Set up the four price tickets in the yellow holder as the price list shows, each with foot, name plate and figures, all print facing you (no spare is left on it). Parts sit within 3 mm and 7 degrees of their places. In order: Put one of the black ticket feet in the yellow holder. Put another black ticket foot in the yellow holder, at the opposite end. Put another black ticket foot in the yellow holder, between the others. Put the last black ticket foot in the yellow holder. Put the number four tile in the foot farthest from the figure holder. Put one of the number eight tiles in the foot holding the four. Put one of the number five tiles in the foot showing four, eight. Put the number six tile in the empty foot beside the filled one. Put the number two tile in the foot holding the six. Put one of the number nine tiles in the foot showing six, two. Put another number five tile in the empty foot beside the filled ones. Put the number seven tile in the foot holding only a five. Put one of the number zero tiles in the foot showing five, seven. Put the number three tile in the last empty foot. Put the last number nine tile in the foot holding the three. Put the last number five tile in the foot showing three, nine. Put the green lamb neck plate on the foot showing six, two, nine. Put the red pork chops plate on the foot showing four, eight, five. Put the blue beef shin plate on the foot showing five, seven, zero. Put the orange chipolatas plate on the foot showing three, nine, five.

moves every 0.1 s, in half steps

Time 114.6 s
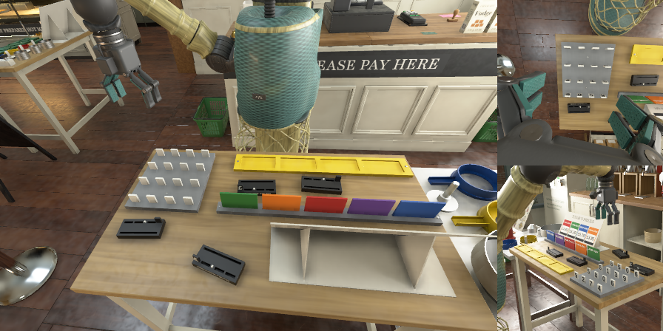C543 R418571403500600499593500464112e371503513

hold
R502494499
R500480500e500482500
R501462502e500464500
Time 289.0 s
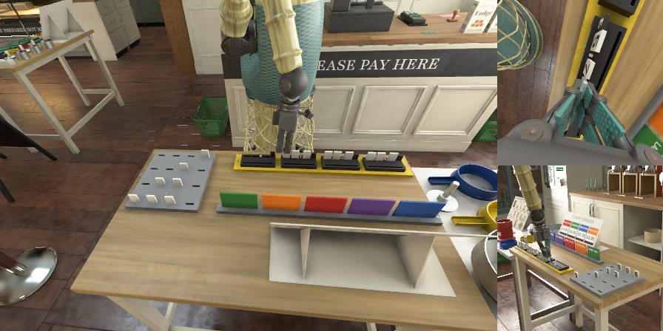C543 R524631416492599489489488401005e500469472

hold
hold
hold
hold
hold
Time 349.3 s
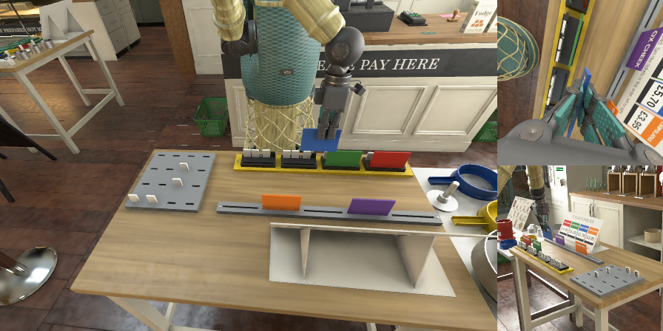C543 R549603398496599489490489401004e475475464

R437570551498502501500e530472532
R461574529e554488512
R482566514e558502499
R496544505e546506494
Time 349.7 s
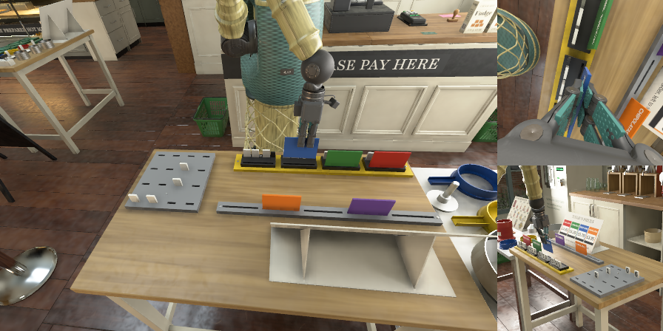C543 R540618406496599488489488401004e485471467

R498526501e535504498
R500512500e526500502
Re521498505
hold
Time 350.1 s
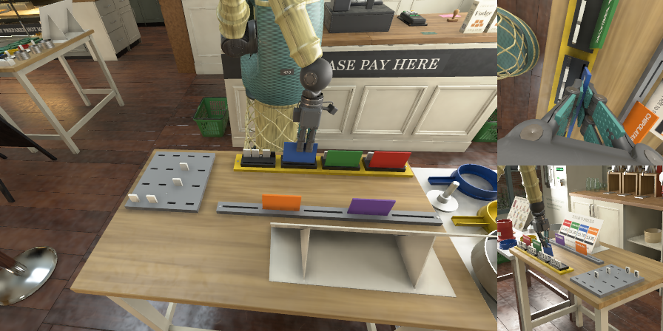C543 R540622406496599488489488401004e491472468

hold
hold
R500502500498498501500
R499506498498496501500
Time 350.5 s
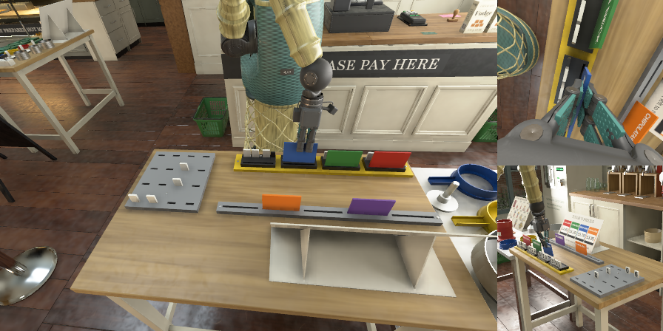C543 R540622406496599488489488401004e491472468

R499510498499496498500
R497510499
R498510501
R501510502
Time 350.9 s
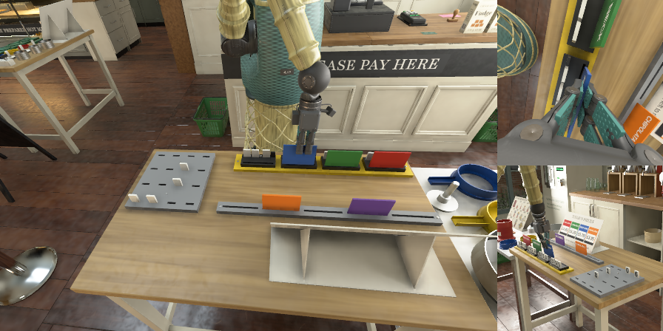C543 R540624405497599488491487401004e491472467

R503512501
R500500500
hold
hold
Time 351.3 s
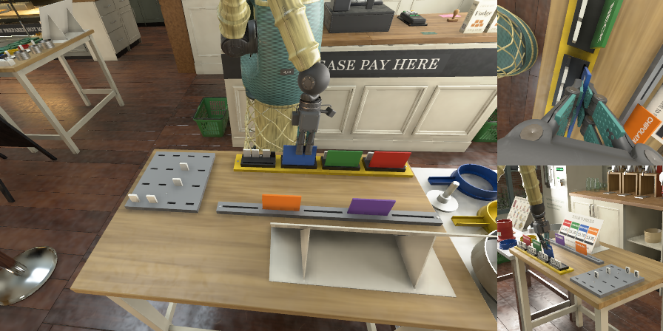C543 R540624406497599487491487401004e492473467

hold
hold
hold
R507502505
R514502509
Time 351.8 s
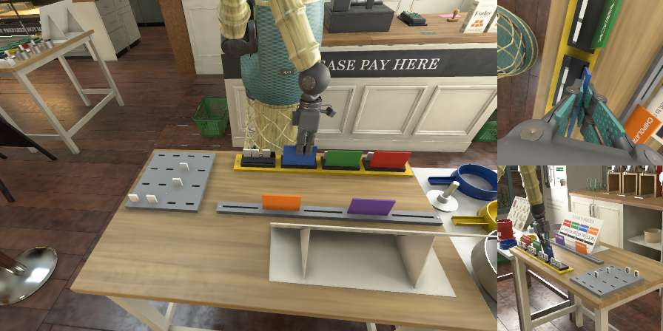C543 R540625406497599487491487401004e492473467

R508504507499500498500
R502502504500500496500
R499504498508502494500
R499504494515504494500
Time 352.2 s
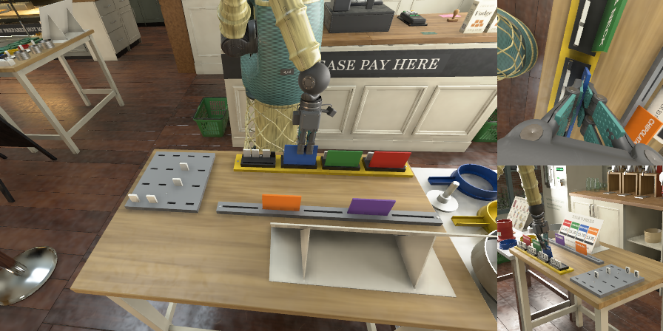C543 R541625407498599488490488401004e492473466

R497504490518502495500
R496506488516500496500
hold
hold
